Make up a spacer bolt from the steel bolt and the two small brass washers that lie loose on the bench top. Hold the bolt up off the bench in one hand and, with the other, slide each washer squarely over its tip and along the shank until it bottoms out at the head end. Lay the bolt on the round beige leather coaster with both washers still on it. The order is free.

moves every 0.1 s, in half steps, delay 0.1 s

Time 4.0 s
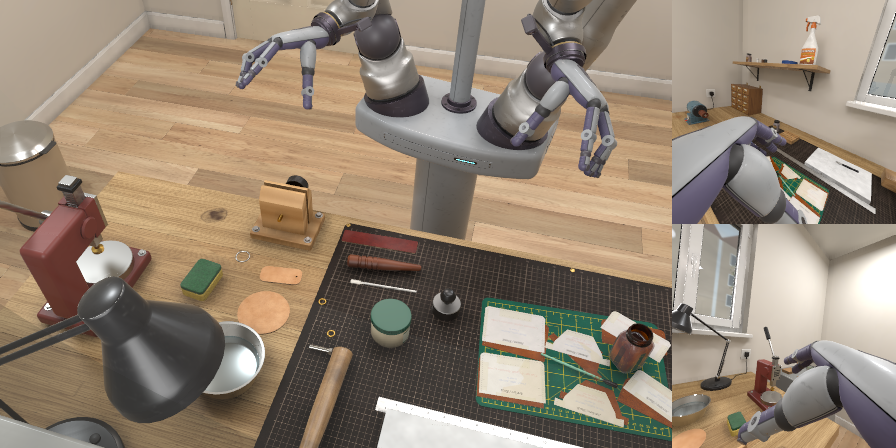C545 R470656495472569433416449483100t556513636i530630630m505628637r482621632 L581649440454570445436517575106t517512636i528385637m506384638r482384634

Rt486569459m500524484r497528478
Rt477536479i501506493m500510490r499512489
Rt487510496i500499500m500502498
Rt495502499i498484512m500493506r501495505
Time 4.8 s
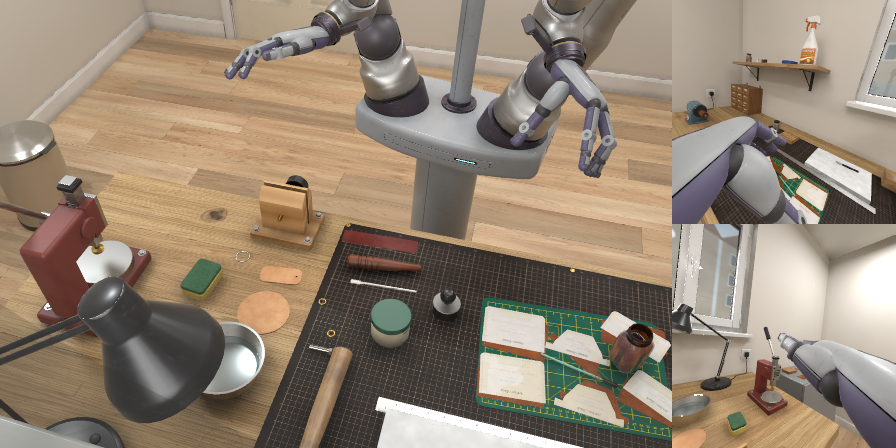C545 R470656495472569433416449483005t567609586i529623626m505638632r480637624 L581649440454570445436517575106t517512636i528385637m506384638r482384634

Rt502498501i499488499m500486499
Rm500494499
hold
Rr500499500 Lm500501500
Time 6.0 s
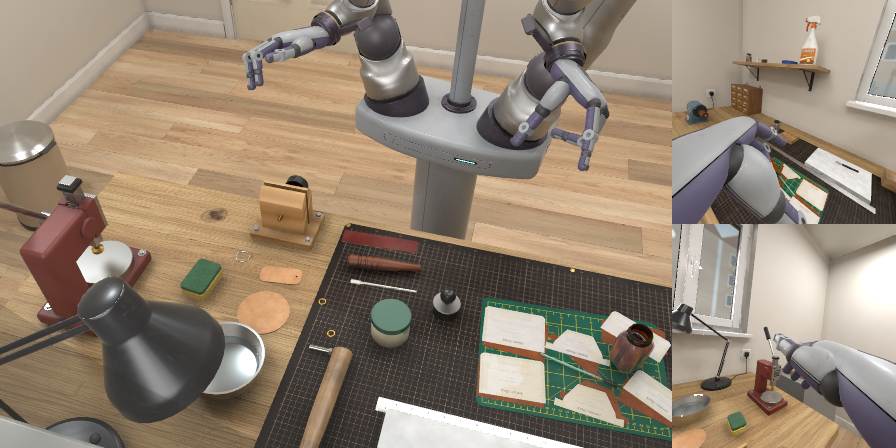C545 R470656495472569433416449483000t571605588i527598626m506603634r484596627 L581649440454570445436517575071t517512636i528386637m506463600r489466596

R502508486499492498500 L496510493495506498500t500494501i499509501
R505520466496478497500 L490524481486516496500t500489501i499514501
R508532442495466494500 L483534468481524494500t500487501i499514501
R512542419496454488500 L480538463482528496500t500488500i499512499
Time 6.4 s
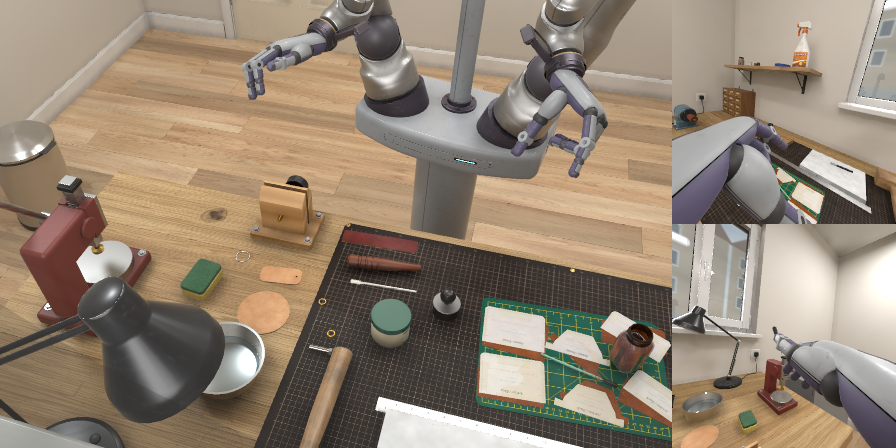C545 R471658490481568429417450474000t571605588i527598626m506603634r484596627 L580652437451567444443523578058t517504637i527397638m505463599r489469588

R514550407501450484500 L478542462487532498500t500490499i499511491
R515554404508450480500 L476542463495534498500t500490493i499511484
R518556400512450480500 L474544464500534500500t500489485i499512478
R518556400518452484500 L474546464504534500500t500487481i499511484
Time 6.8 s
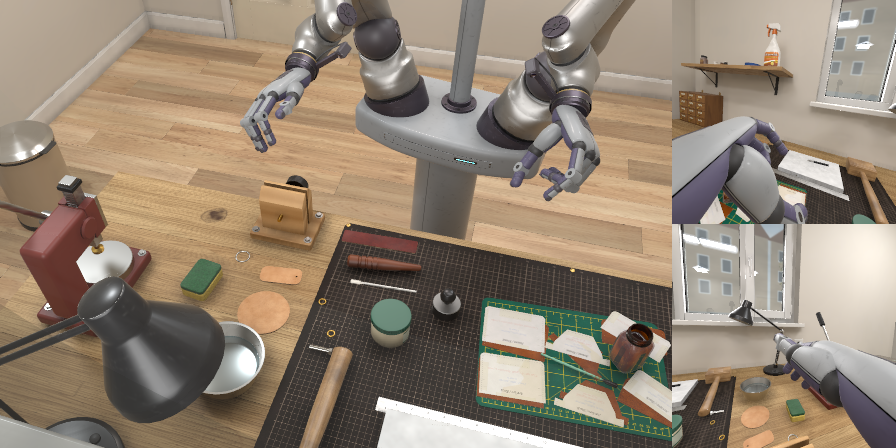C545 R475669469517570431427461443000t571605588i527598626m506603634r484596627 L574661429439564453464530588036t517490634i526412627m505463599r489469588

R518554405524458490500 L474544464508532498500t500489485i499511491
R517550408527464495500 L474544464512530496500t500490490i499510497
R516546415526470502500 L476542463512528493500t500491494i500506499
R516544419527474508500 L476542463515528490500t500496498i500501499
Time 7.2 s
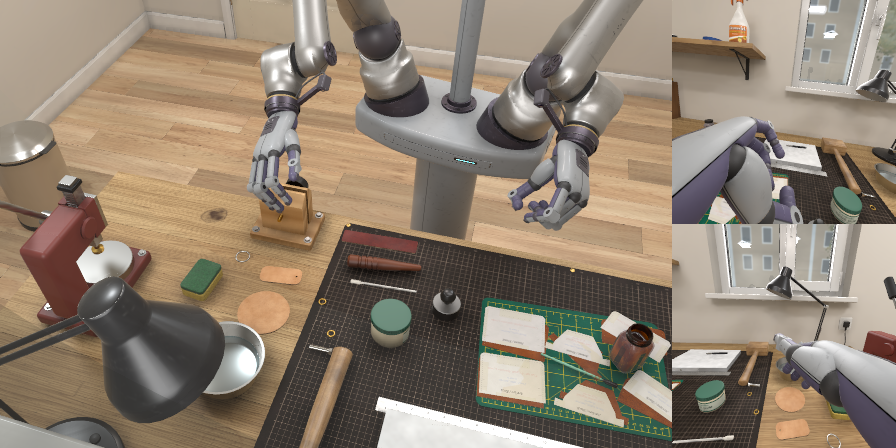C545 R480681450540580454447479418000t571605588i527598626m505603634r484596627 L568672422432568474487524596015t517476615i525426615m506463599r489469588

R517536430524480512500 L479538468512524489500t500495499i499506497m500501497r500501498
R513530439518488513500 L482532474510518488500t500498499i500502500m500500499r500501500
R508528446517492516500 L483528475510514488500t500497499i500503499m500501499r500501499
R510530443518496522500 L483528475509514486500t500501499i500499501m500500501r500500501
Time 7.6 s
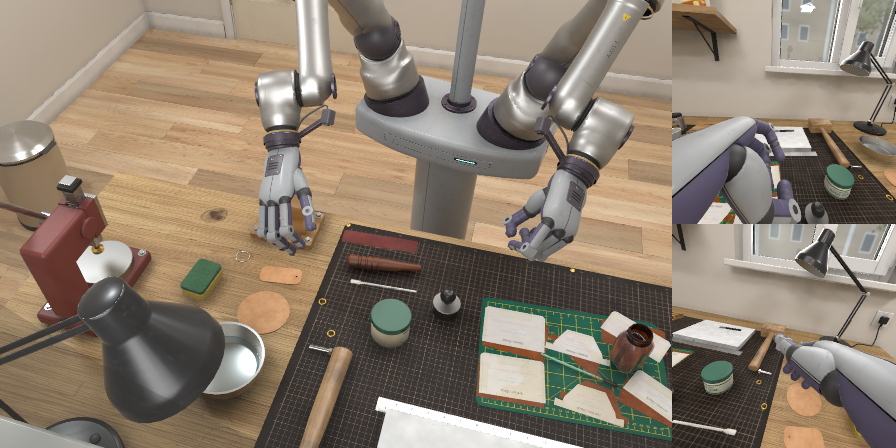C545 R484690436537589474460491409000t571605588i527598626m506603634r484596627 L564680416435576492505515599007t517470613i525430613m506464597r489470588

R514534432519498528500 L483530475510514484500t500499500i500502500
R518540423520500534500 L482532474508512480500t501495498i500506497m500501496r500501496
R524546413519504544500 L483532473507510478500t500499500i500501500m500500501r500499500
R527548409514512552500 L482530474504510478500i500497501m500500501
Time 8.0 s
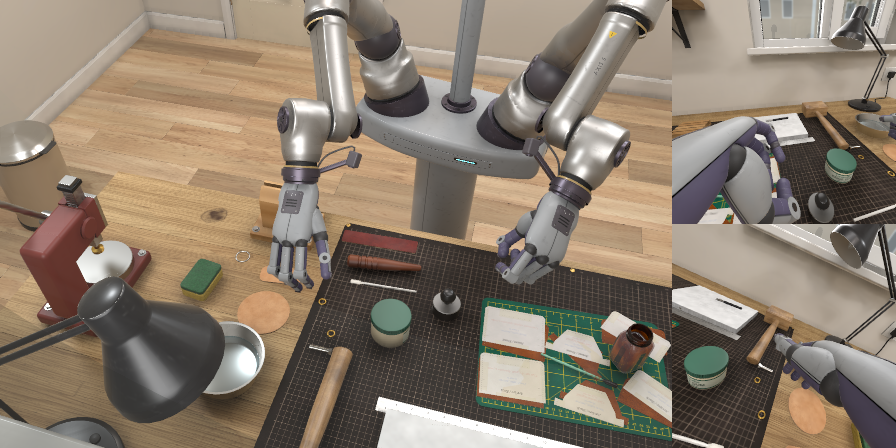C545 R487699422515598490462497407000t571605588i527598626m506603634r484596627 L560688411446584504517506598002t518468612i525433612m505464596r489470586

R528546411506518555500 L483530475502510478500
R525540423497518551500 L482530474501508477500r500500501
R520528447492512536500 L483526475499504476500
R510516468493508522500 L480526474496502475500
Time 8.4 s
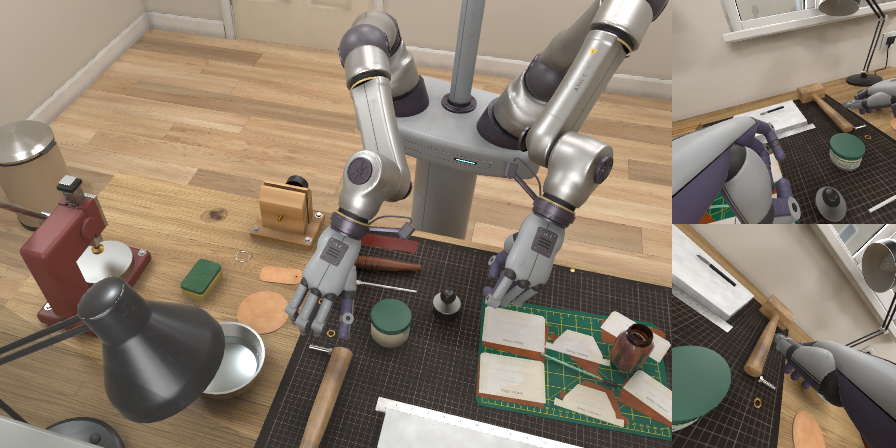C545 R491708405478597495454485412000t571605588i527598626m505603634r484596627 L557695406462592509524500597006t517469613i525429614m505464598r489469588

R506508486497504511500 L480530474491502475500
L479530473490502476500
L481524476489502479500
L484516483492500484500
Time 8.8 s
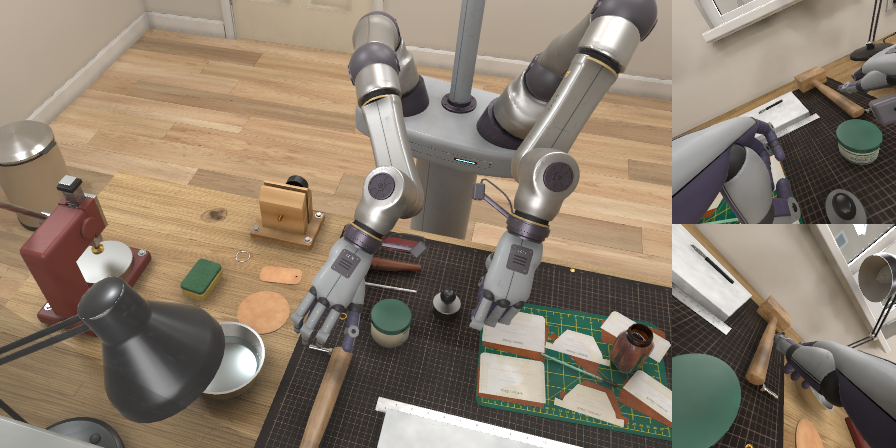C545 R491709402471595493453480414000t571605588i527598626m505603634r484596627 L553702400481598504525501597006t517469613i525429614m505464598r489469588

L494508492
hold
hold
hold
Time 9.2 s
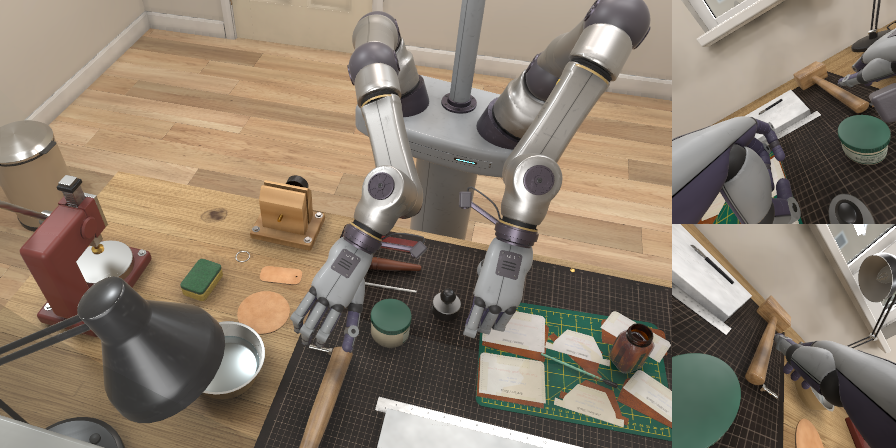C545 R491709402471595493453480414000t571605588i527598626m506603634r484596627 L552703399486599502525502597006t517469613i525429614m506464598r489469588

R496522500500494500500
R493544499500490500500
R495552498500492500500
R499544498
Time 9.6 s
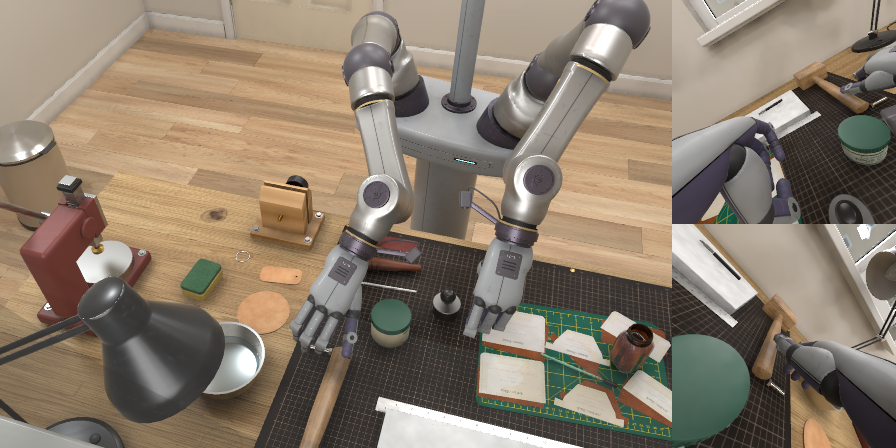C545 R490715402471595492457480412000t571605588i527598626m505603634r484596627 L552703399486599502525502597006t517469613i525429614m505464598r489469588

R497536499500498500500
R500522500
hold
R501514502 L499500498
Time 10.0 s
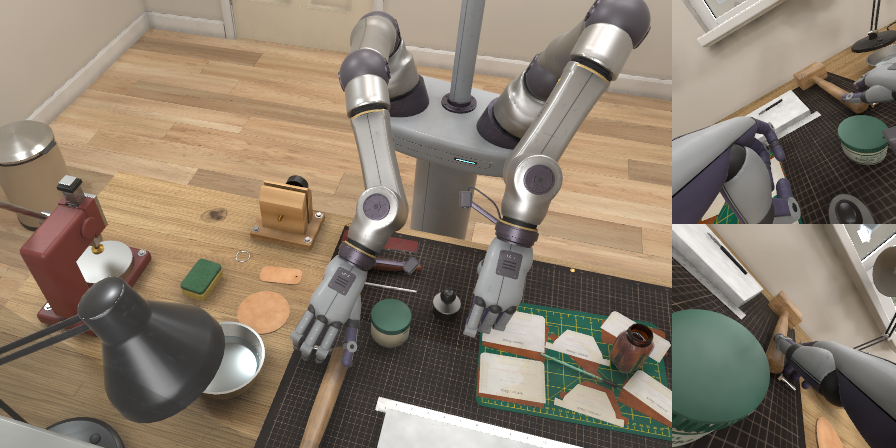C545 R490720401471595491458478412000t571605588i527598626m505602633r484596627 L552703399486599502525502597006t517469613i525429614m506464598r489469588

hold
hold
R503506514504488498500
R503500528505476497500
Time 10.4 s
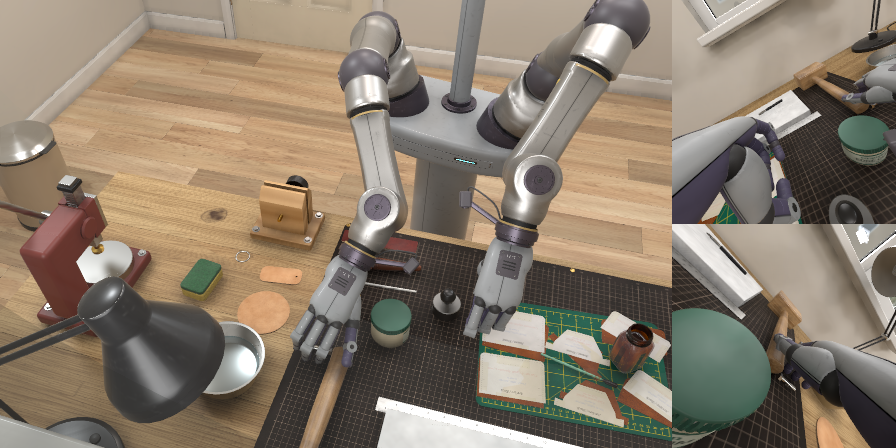C545 R490721401470595490459478411000t571605588i527598626m505603633r484596627 L552703398486599502525502597006t517469613i525429614m505464598r489469588

R499498532505468497500m500499501
R494498532505466497500
R494498535507474496500m500498500
R497498538510482497500
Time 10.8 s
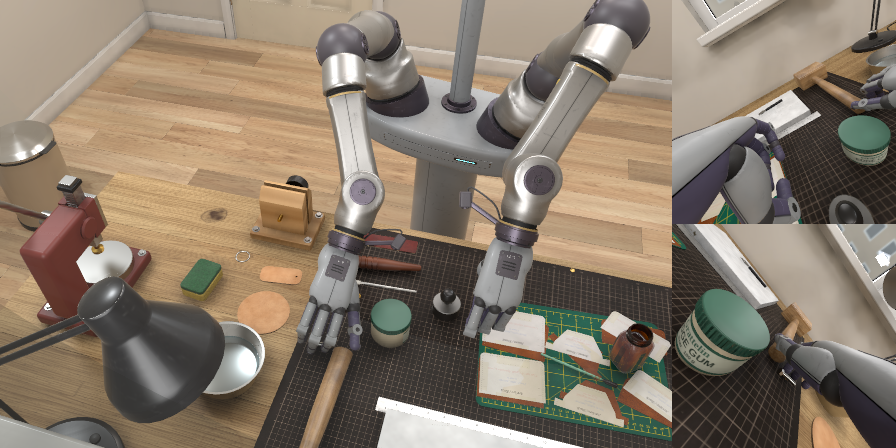C545 R490720408474595486480481404000t571605588i527598626m506605634r484596627 L552703398486599502525502597006t517469613i525429614m506464598r489469588

R498498539510490497500m500497500
R497498538508498498500m500497500
R499498537509500500500
R502498538509500500500m500497500
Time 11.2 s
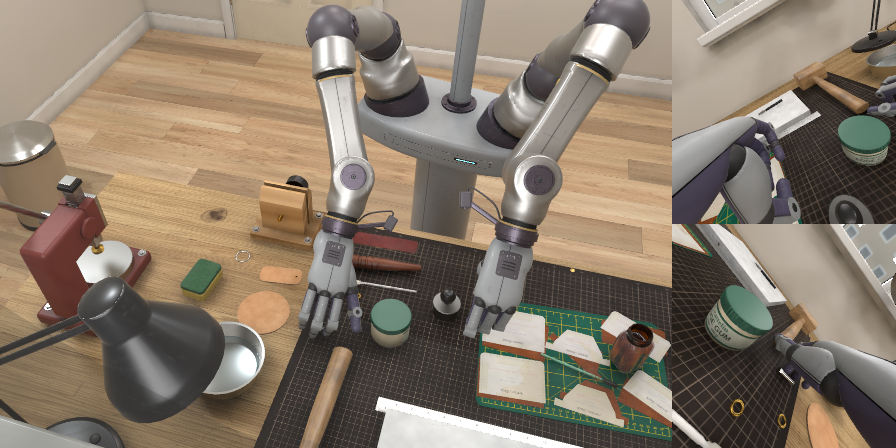C545 R490719416475596490486487402000t571605588i527598626m506604633r484596627 L552703398486599502525502597006t517469613i525429614m505464598r489469588

R502498538509502500500m500497500
R502498538509502500500
R501498536508500498500m500497500
R498500530508500498500
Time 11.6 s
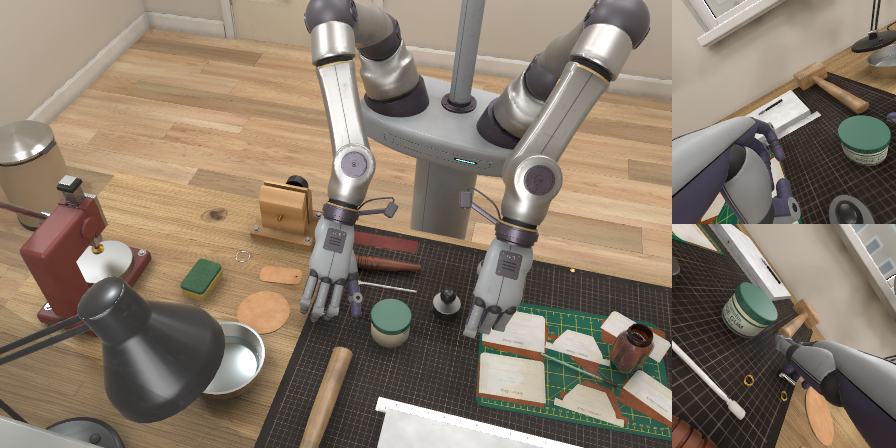C545 R490719425475597496486492401000t571605588i527598626m505602633r484596627 L552703398486599502525502597006t517469613i525429614m506464598r489469588

R499500519
hold
hold
hold
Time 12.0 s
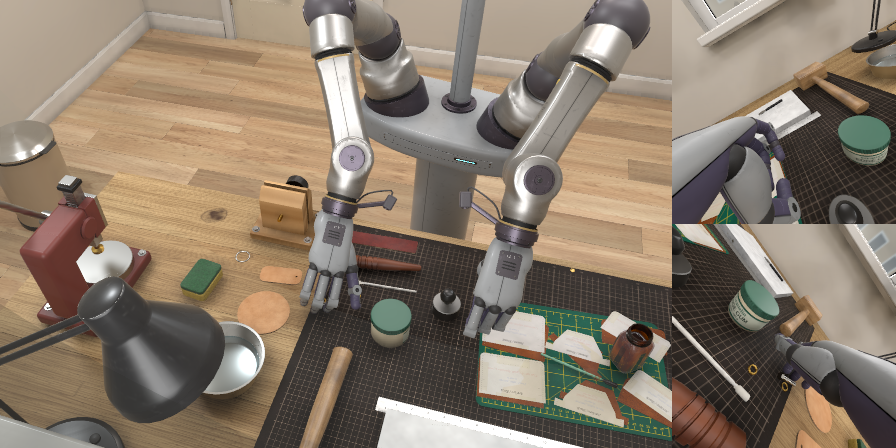C545 R490718428476597498486495401000t571605588i527598626m505602633r484596627 L552703398486599502525502597006t517469613i525429614m506464598r489469588

Rm500499500
R496488502
R486462503
R468444512501508497500m500501500 L489492506
R451446530501524493500 L469480514498496501500
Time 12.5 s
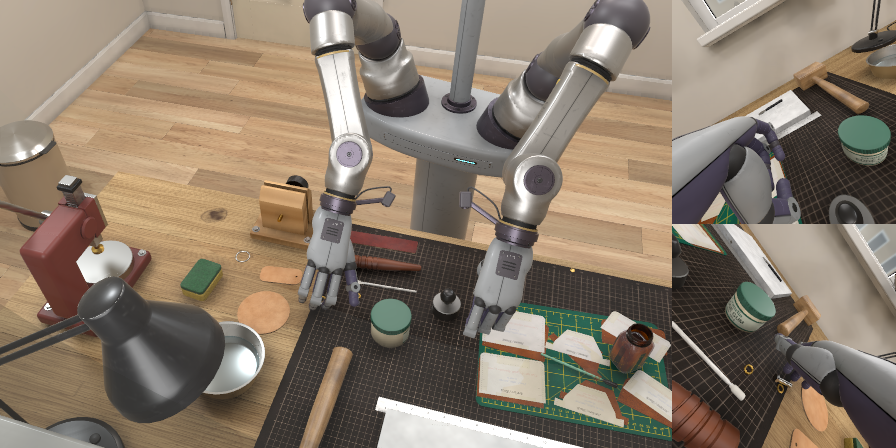C545 R488715428476597499486495401000t571605588i527598626m506601633r484596627 L552703398486599502525502597006t517469613i525429614m506464598r489469588

R436462550500540491500 L442472523498492501500
R423476563499552489500 L417468532499490503500
R419488570498558488500 L402474538499488503500
R419490574496560488500 L397484541499486503500
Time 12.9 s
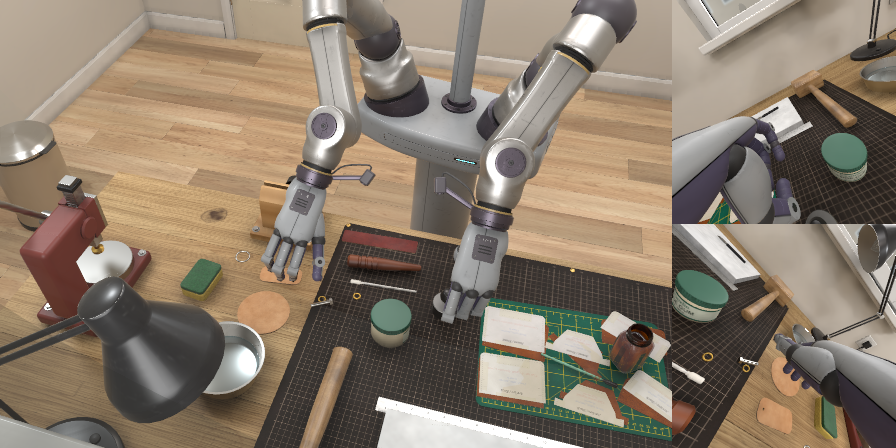C545 R475706438483599504459497409000t571605588i527598626m506602633r484596627 L540698403484599500520503598006t517469613i525429614m505464598r489469588

R423490572495560491500 L397500540501486502500
R423490572494560492500 L397514540502486499500
R421492573492560493500 L399532540502484499500
R423492572491560496500 L404544537501484497500
